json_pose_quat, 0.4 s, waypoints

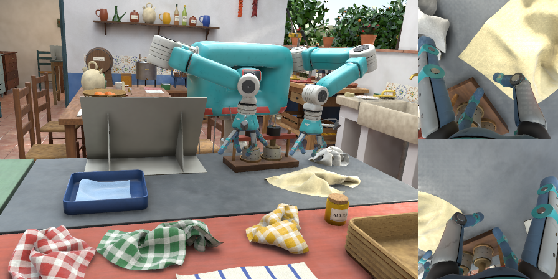R 476 -168 114, -1 0 -100, -95 -30 1, 27, tips 0 -20 123, 96 0 109, 0 20 123, -96 0 109. L 418 122 74, 1 0 -100, 95 32 1, 27, tips 0 20 123, 96 0 108, 0 -20 123, -97 0 108. Base. Camera 1489 -644 452, -91 32 -26, 32 95 4
{"right": {"position": [0.476, -0.168, 0.114], "rotation": [0.003, 0.806, -0.592, -0.004], "gripper": 0.027, "thumb": [0.000, -0.020, 0.123], "index": [0.096, 0.000, 0.109], "middle": [0.000, 0.020, 0.123], "ring": [-0.096, 0.000, 0.109]}, "left": {"position": [0.418, 0.122, 0.074], "rotation": [0.002, 0.582, 0.813, 0.003], "gripper": 0.027, "thumb": [0.000, 0.020, 0.123], "index": [0.096, 0.000, 0.108], "middle": [0.000, -0.020, 0.123], "ring": [-0.097, 0.000, 0.108]}, "base": [0.000, 0.000, 0.000]}

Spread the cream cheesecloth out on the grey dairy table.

{"right": {"position": [0.476, -0.067, 0.048], "rotation": [0.000, 0.785, -0.620, -0.001], "thumb": [0.000, -0.020, 0.124], "index": [0.096, 0.000, 0.108], "ring": [-0.096, 0.000, 0.108]}, "left": {"position": [0.388, 0.173, 0.046], "rotation": [0.000, 0.559, 0.829, 0.005], "thumb": [0.000, 0.021, 0.123], "index": [0.096, 0.000, 0.109], "middle": [0.000, -0.021, 0.123], "ring": [-0.096, 0.000, 0.109]}}
